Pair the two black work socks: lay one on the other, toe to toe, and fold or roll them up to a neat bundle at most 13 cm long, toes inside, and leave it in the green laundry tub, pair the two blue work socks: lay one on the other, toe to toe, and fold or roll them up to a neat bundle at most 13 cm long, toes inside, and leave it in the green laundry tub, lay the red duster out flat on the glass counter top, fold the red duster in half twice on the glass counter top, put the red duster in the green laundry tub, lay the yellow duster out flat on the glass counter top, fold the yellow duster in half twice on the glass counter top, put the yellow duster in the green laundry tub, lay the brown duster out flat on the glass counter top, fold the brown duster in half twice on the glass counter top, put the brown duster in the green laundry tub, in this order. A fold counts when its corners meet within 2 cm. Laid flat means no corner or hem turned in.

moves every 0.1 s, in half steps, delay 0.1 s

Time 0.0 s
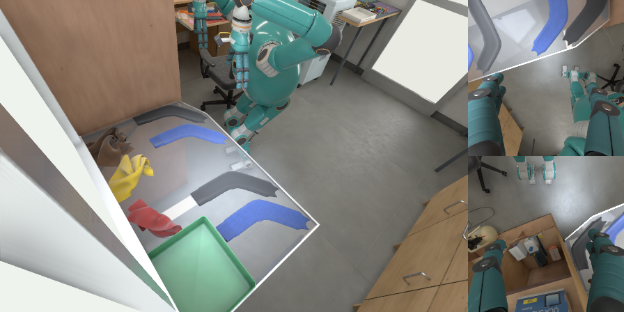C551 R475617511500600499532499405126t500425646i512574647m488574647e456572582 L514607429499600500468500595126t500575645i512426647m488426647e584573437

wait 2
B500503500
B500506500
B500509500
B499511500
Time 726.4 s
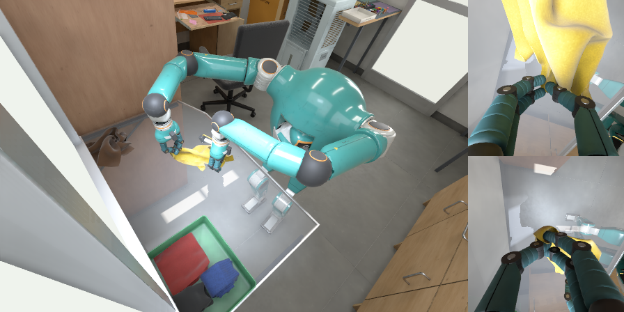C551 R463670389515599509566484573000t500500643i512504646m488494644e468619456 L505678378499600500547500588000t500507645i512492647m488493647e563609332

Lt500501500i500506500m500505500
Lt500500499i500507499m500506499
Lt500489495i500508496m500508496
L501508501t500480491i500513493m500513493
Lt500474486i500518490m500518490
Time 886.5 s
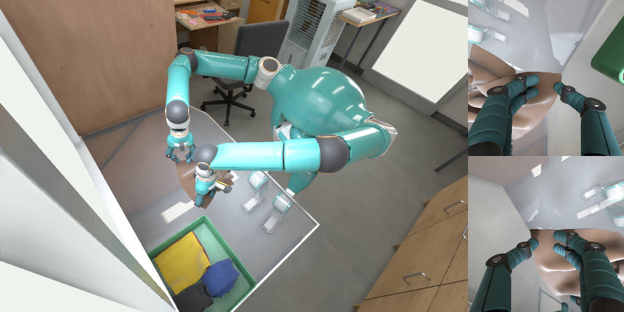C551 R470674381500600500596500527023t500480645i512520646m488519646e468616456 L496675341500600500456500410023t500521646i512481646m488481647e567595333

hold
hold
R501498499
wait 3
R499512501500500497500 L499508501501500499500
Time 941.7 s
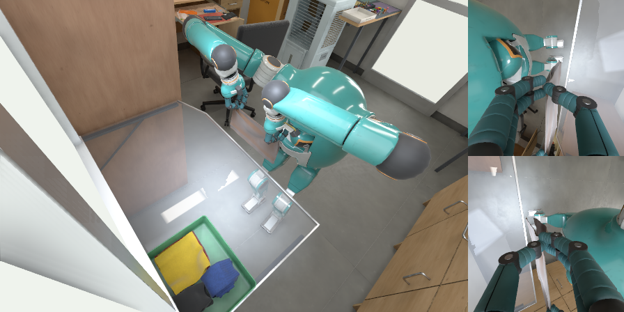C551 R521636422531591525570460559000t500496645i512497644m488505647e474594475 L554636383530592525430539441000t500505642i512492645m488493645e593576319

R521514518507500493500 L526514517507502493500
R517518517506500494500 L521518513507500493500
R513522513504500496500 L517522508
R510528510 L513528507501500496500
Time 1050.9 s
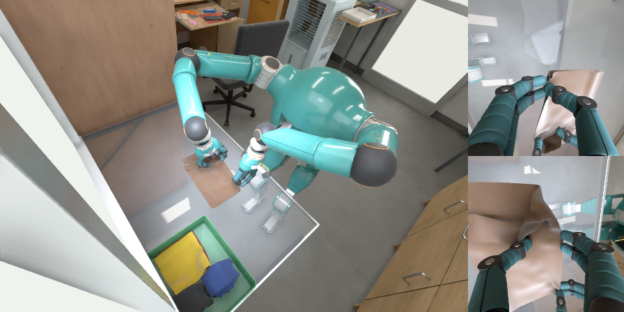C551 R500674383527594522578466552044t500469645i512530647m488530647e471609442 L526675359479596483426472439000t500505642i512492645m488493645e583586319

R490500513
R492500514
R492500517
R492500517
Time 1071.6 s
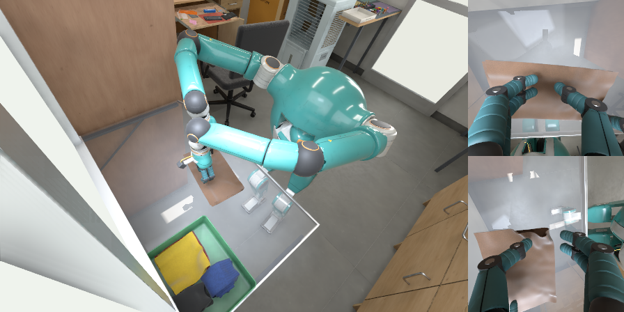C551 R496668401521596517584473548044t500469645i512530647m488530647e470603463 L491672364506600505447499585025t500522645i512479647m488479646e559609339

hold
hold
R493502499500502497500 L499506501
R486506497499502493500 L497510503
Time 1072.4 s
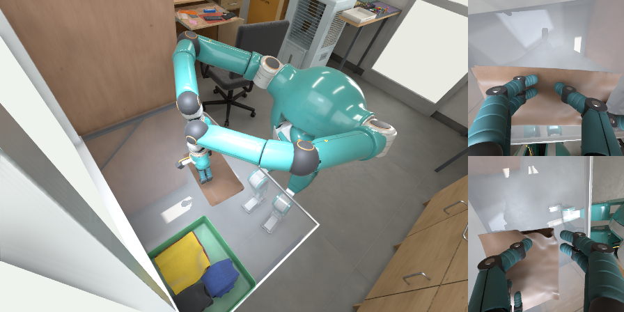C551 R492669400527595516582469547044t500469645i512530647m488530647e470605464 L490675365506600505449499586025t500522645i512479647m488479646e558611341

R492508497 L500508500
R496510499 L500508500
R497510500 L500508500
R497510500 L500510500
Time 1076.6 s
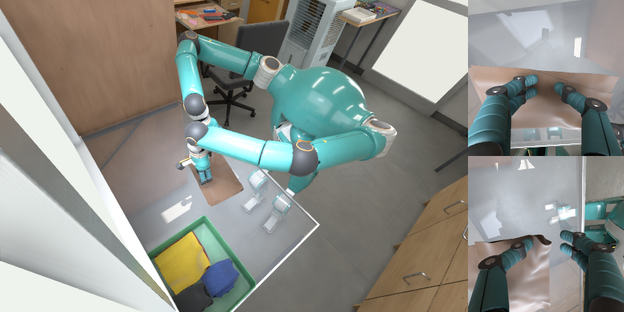C551 R499674404531594514581466547042t500471645i512530647m488530647e470606468 L490677365505600504449499586025t500522645i512479647m488479646e558612341

Li500493502
hold
Rt500499501
R499500499
R494500497
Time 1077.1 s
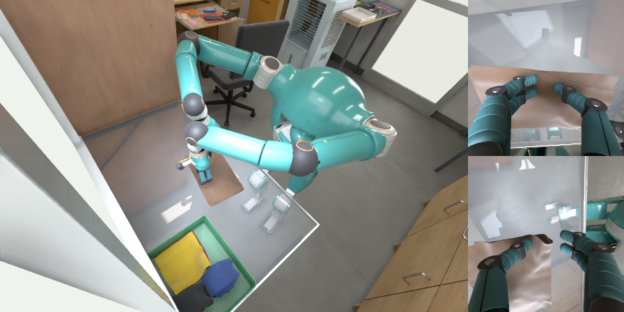C551 R499674404531594514582466547044t500469646i512530647m488530647e470606468 L490677365505600504449499586026t500522645i512479646m488479646e558612341

R490500493
R487502493
R487502493
R489500494
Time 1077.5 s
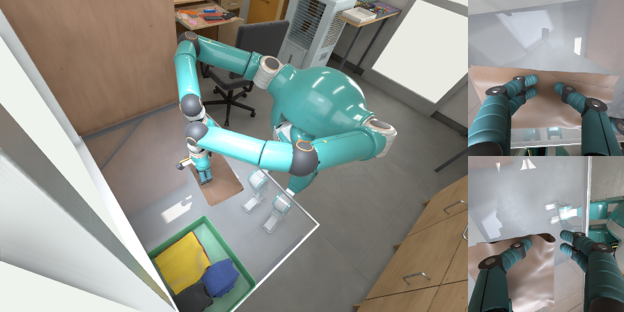C551 R497674403531594514582466547044t500469646i512530647m488530647e470607467 L490677365505600504449499586026t500522645i512479646m488479646e558612341

R490500493
R489502492
R487502493
hold
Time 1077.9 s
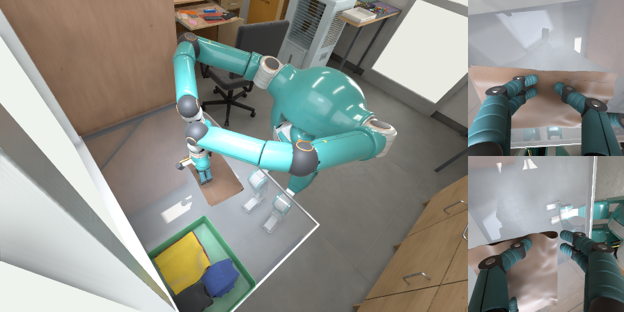C551 R494674402531594514582466547044t500469646i512530647m488530647e470607466 L490677365505600504449499586026t500522645i512479646m488479646e558612341

hold
hold
R499498499 L501506499
R499496499 L501504499
R499494499
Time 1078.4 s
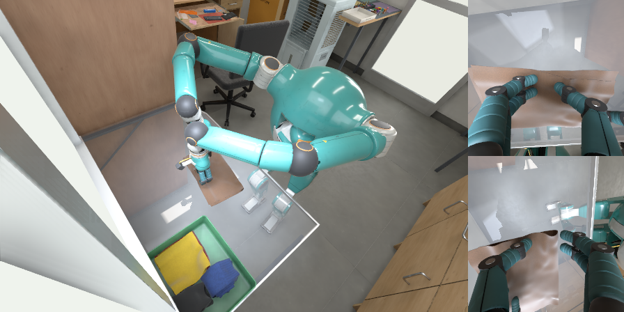C551 R494674401531594514582466547044t500469646i512530647m488530647e470607466 L490677365505600504449499586026t500522645i512478647m488479646e558612341

R499494499 L501502499
R499494499 L501500499
R500494500 L500498500i500496502
R503490500500504503500 L500496500
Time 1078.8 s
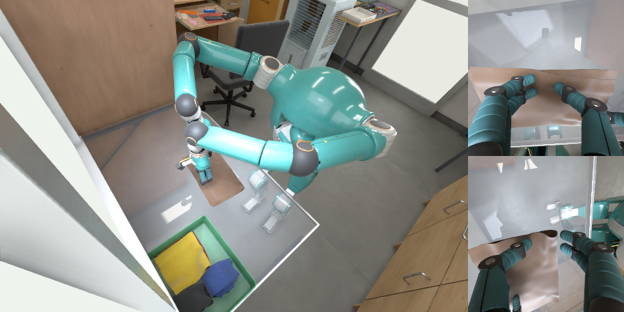C551 R493672401531594514582466547044t500469646i512530647m488530647e470607466 L490677365506600504449499586027t500522645i512475648m488479646e558612341

R506486497500508506500 L500494500i500499500
R506482497500512508500 L499492499i500501499
R507484499500514508500 L499492499i500504498
R508490500501520507500 Li500505498
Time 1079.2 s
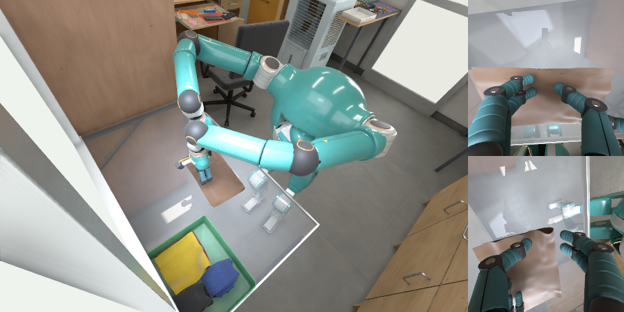C551 R495669401527596512587471540044t500469646i512530647m488530647e470605467 L490675365506600505449499586027t500522645i512475648m488479646e558611341

R506494500503524506500 Li500504499
R503496500501516504500e503490503
hold
hold
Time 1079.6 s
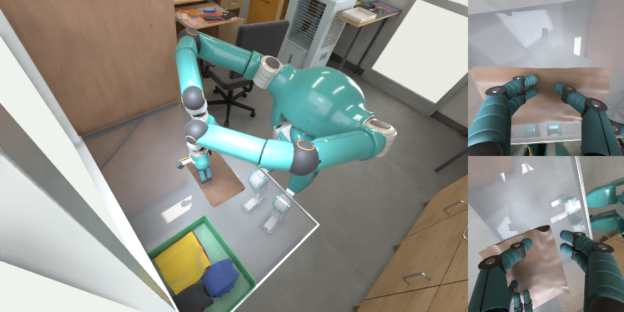C551 R495668401525596510592473530044t500469646i512530647m488530647e471603468 L490675365506600505449499586026t500522645i512479647m488479646e558611341

R500502500
hold
hold
R506498500501514504500t500506500i500495500m500495500 L503500500
R508496500503530508500 L504498499
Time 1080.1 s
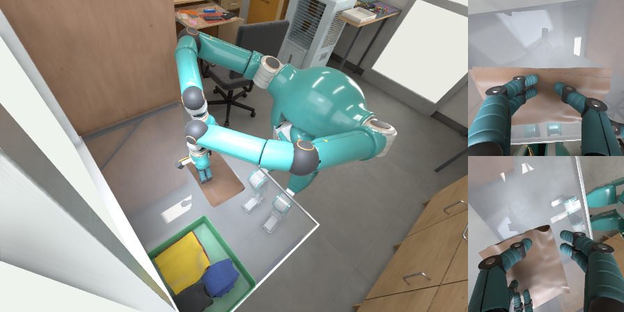C551 R496668401525596510592473529044t500469646i512530647m488530647e471603468 L490675365506600505449499586026t500522645i512479647m488479646e558611341

R510496499503536511500t500506500i500495500m500495500 L504498496500498500500
R510496499503536511500t500505500i500495500m500495500 L503498497
R510496499503534511500t500501500i500499500m500498500 L504498499
R510496499503534511500t500506498i500496499m500496499 L504498499
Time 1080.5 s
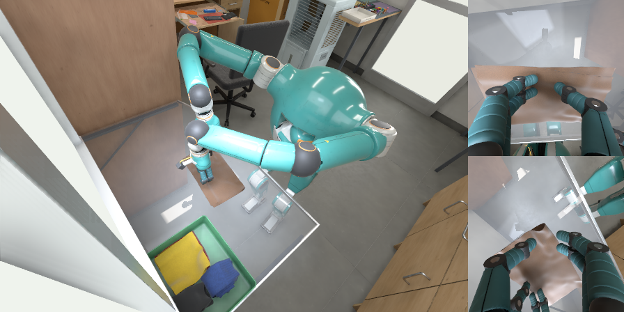C551 R498667400519598506598481503030t500477646i512523647m488524647e471602469 L491675365506600505448499585026t500522645i512479647m488479646e559610340

R510496499503536508500t500501500i500497500m500497500 L503498497500498500500
R510496499503536508500t500504499i500497500m500497500e504486496 L503498497
R510496496503534511500t500507498i500495499m500495499
R511498494503534511500t500499500i500500501m500499500
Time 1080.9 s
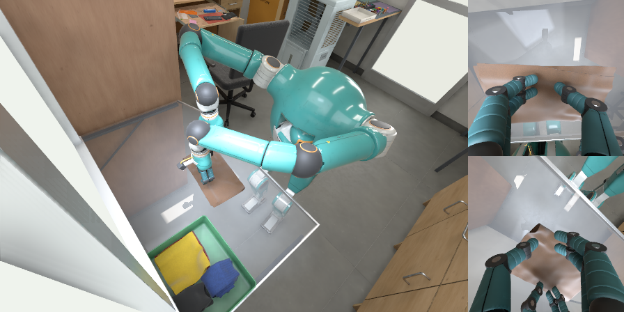C551 R500666400512599504596489474021t500482645i512520646m488520646e472599468 L491674364506600505447499585026t500522645i512479647m488479646e559610338

R510500493500534508500i500501500m500501500
R510500490499534507500
R508500486496534507500i500501500
R510502484496534507500
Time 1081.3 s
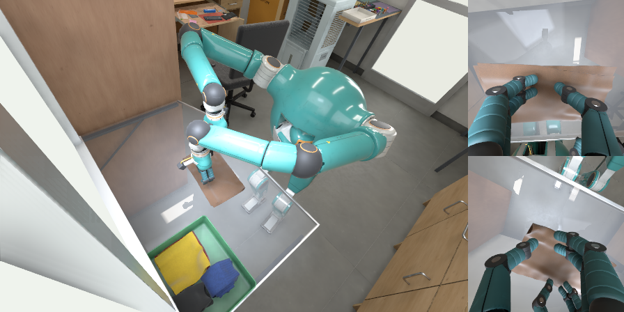C551 R502666398507600501588494453024t500479645i512520646m488520646e472598466 L491674364506600505447499585026t500522645i512479647m488479646e559610338

R513504484499532507500
R513504484499532507500
R510502484496534507500e503490480
R510502484496534507500e503488480
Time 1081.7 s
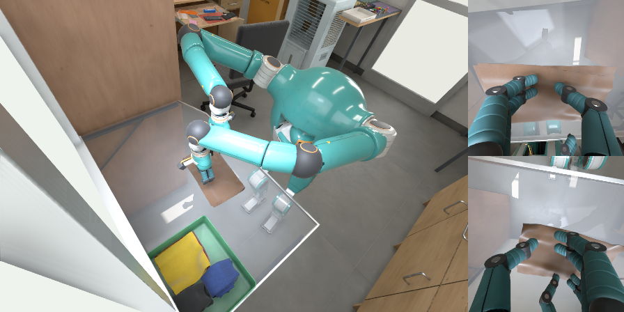C551 R504667394502600498574498433025t500479645i512521646m488521646e472598462 L491674364506600505447499585026t500522645i512479647m488479646e559610338

R510504484499534507500
R511506480499532507500
R511508477497520506500
R511510477499508501500
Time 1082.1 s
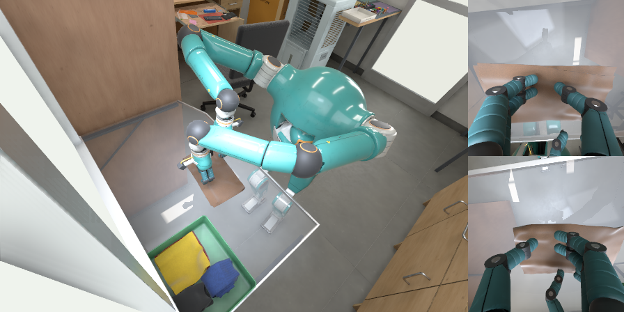C551 R506668390496600497556500417025t500479645i512521646m488521646e472596457 L491674364506600505447499585026t500522645i512479647m488479646e559610339

R511512475
R511512472499502501500
R511514472
R511514472499502501500
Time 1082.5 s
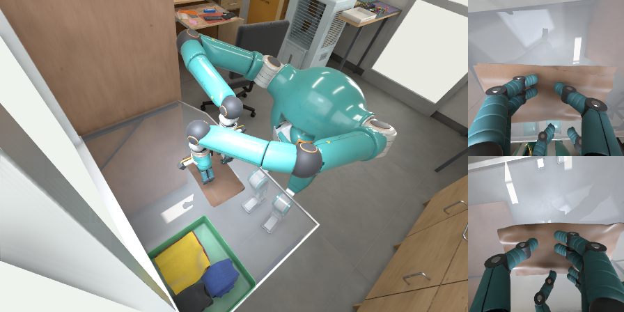C551 R508670385495600496554500416025t500479645i512521646m488521646e472597449 L491674364506600505447499585026t500522645i512479647m488479646e559610339

R510514473
R510512476499502499500
R507508484
hold
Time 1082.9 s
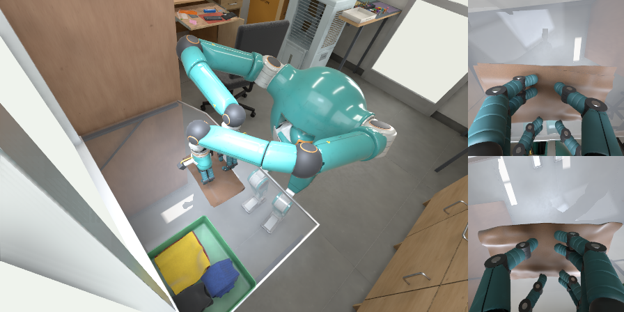C551 R511673379495600496553499415025t500479645i512521646m488521646e473599442 L491674364506600505447499585026t500522645i512479647m488479646e559610339

hold
hold
R501504501 L500504500
R501510501 L500510500
R504514501e501498496 L500512500
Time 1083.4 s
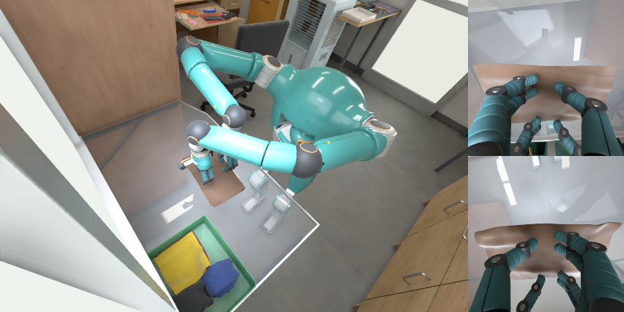C551 R511674379495600495553499415025t500479645i512521646m488521646e473599442 L491675364506600505447499585026t500522645i512479647m488479646e559610338

R504514501 L500510500
R501510501 L500510500
R500510500 L500510500
R500510500 L500508500
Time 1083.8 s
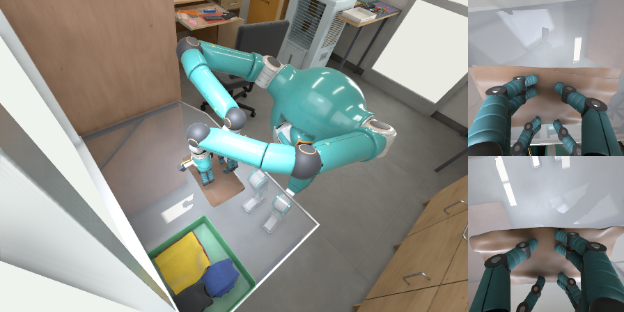C551 R511677379495600495553499415025t500479645i512521646m488521646e473599441 L492677364506600505447499585026t500522645i512479647m488479646e559612338

R500508500 L500508500
hold
L500508500500500500500
hold
Ri500501501 Li500498501
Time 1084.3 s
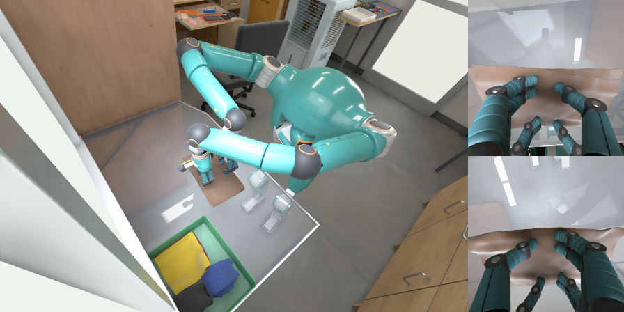C551 R512677379495600495553498415025t500478645i512520646m488521646e473600441 L492677364505600504447499585025t500522645i512481646m488479646e559612338

Li500498502
Li500497502
Rt500503501i500497501m500497501 Lt500496500i500501501m500504500
R499506501501500501500t500504500i500496500m500496500 Lt500495500i500503501
Rt500505500i500496500m500495500 Lt500495500m500504500
Rt500505500i500496501m500495500 Lt500495500i500503501m500504500
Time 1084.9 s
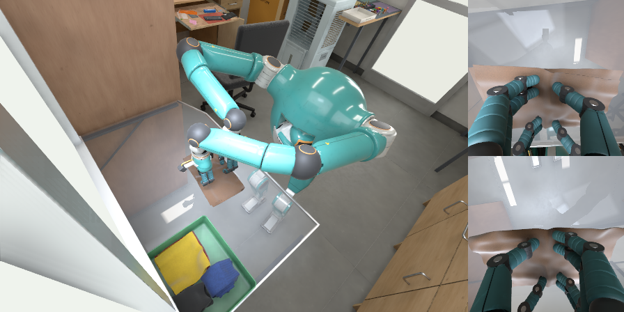C551 R512677379495600495553499415018t500482645i512516646m488517647e473600441 L492677364505600504447499585017t500517645i512484646m488482646e559612338

Rt500505500i500497501m500495500 Lt500495500i500503501m500504500
Rt500504500i500497501m500495500 Lt500495500i500503501m500504500
Rt500505500i500496501m500495500 Lt500495500i500502501m500504500
Rt500504500i500496501m500495500 Lt500495500i500502501m500505500
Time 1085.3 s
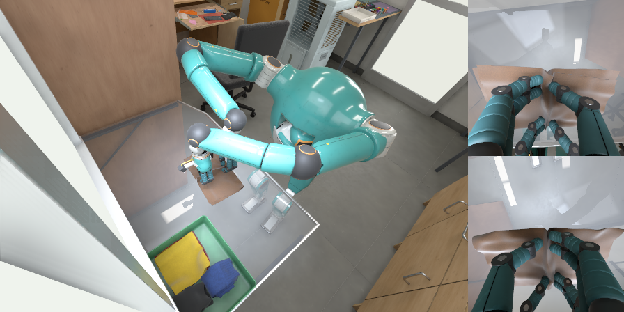C551 R512677379495600495553499415008t500487645i512512646m488512647e473600441 L492678364505600504447499585008t500512645i512488645m488486646e559612338

Rt500504500i500496501m500495500 Lt500495500i500502501m500505500
Rt500504500i500496501m500495500 Lt500495500i500503501m500505500
Rt500505500i500496501m500494500 Lt500494500i500503501m500505500
Rt500505500i500496501m500494500 Lt500494500i500503501m500505500
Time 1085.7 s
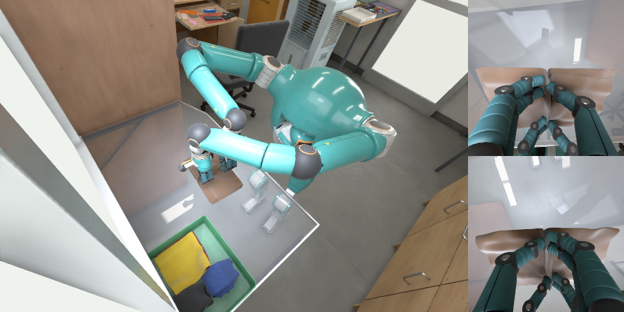C551 R512677379495600495553499415000t500490646i512507646m488508647e473600441 L492677364505600504447499585000t500508646i512491646m488491647e559612338

Rt500501499i500501500m500493499 Lt500498499i500504501m500506500
Rt500508497i500495498m500494497 Li500505500m500507499
Rt500517492i500488495m500487494 Li500500499m500508499
Rt500525487i500482492m500481490 Lt500487494i500505497m500508496
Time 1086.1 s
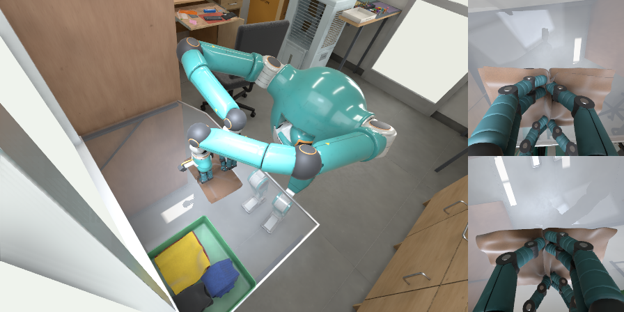C551 R512677379495600495553499415000t500491646i512506647m488506648e473600440 L492677364505600504447499585000t500509647i512494647m488494648e559612338

Rt500526485i500481490m500480489 Lt500478490i500511495m500513493
Lt500472484i500517492m500518489
Lt500474485
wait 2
R500500500 L500502497
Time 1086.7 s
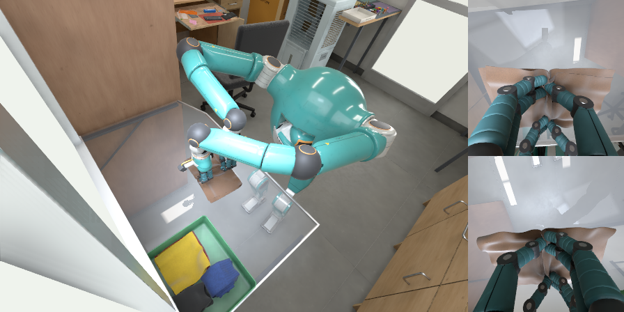C551 R511677379494600495553499415000t500492646i512505646m488505647e473600440 L492677365505600505447499585000t500507646i512493646m488494647e559612338

R500496500 L500496497
R500490500 L497490497
R501486501 L499486499
R501482501 L500482500
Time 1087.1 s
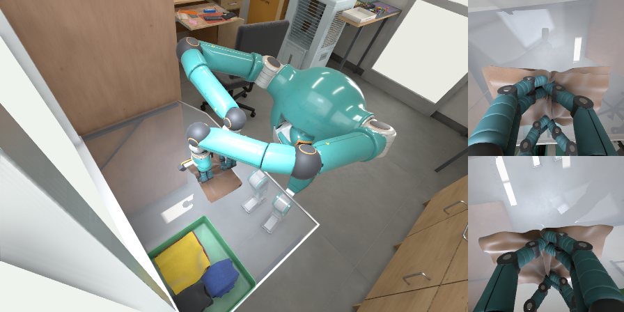C551 R511676379495600495553499415000t500492646i512505646m488504647e473599441 L491676364506600505447499585000t500506646i512494646m488494647e559611338

R501482501 L499482499
R500482500 L499480499
R500482500 L499480499
R501480501 L499480499
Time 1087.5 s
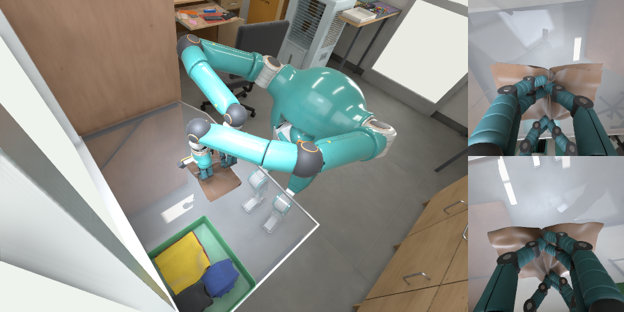C551 R511672379495600496553499415000t500492646i512505646m488504647e474598442 L492672364505600505447499585000t500506646i512494646m488494647e559609338

R501482501 L499482499
R500490500
L500496497
hold
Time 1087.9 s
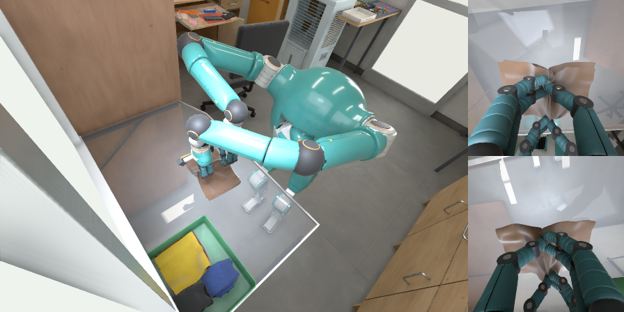C551 R511669379495600495553499415000t500492646i512505646m488504647e474596442 L492669364506600505447499585000t500506646i512494646m488494647e560608339

R501500501
hold
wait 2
R500478500500498500500 L501476499500496500500e503478503
R499454501500494500500 L503452497500494500500
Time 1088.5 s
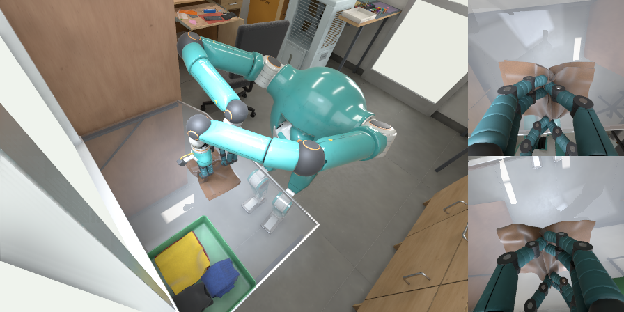C551 R511668379495600496553499415000t500492646i512505646m488504647e474596442 L492669364506600505447499585000t500506646i512494646m488494647e560608338

R499442501500492500500t500524486 L504440499499492501500
R499446501500492500500 L506446497500492500500
R499448501500490500500 L506448497501490499500
R501452507501486499500 L510454499501486499500
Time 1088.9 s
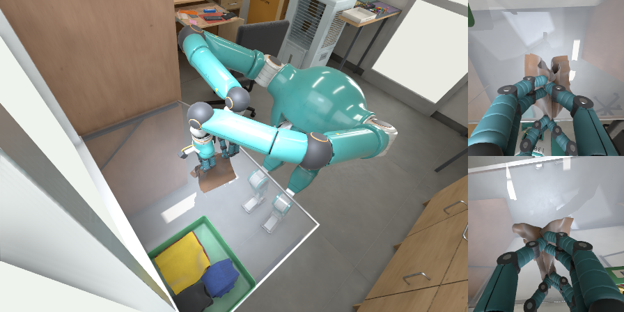C551 R511656380495600495558499419000t500492646i512505646m488504647e475591445 L493657364505600505442499581000t500506646i512494646m488495647e561600339

R504462513503480497500 L517464503500480497500
R507470518503476497500 L524474504501474496500
R509478523503470497500e501490521 L528482506501470496500
R510482524503466494500 L534486506503466494500
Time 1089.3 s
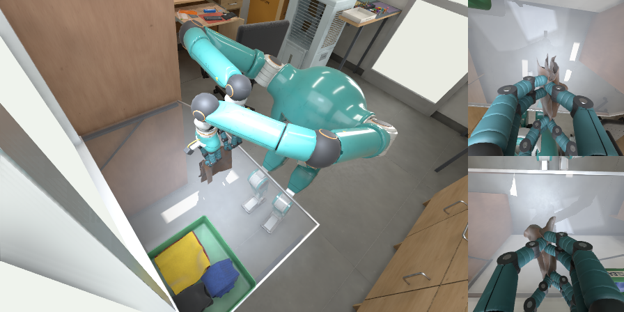C551 R512648383497600496570499429000t500493646i512505646m488504647e475589448 L497649364506600507429499571000t500506646i512494646m488495647e564596337

R510484524503466494500i500482491 L535488507503466494500
R509484523503466494500 L534488508503466494500
R509486523503466494500 L535488510503466494500
R509486523503464494500 L537488511501464493500
